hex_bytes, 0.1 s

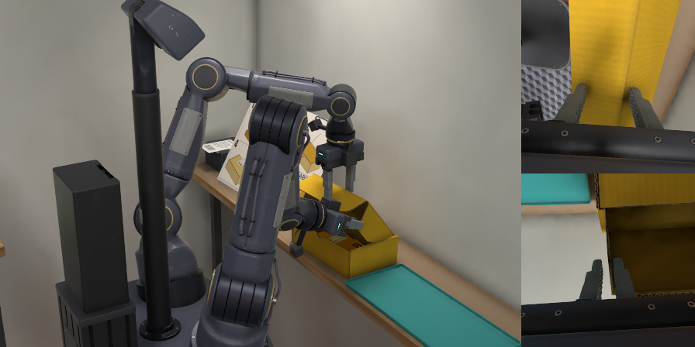R 213 795 1638, 75 40 53, -59 2 81, 14. L 184 750 1726, 1 100 1, 83 -1 56, 54. Base. Camera 939, 0 38 93, 100 1 0

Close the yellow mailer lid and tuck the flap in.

80478D7EB86686C86AFFF800800800800800800821800800800
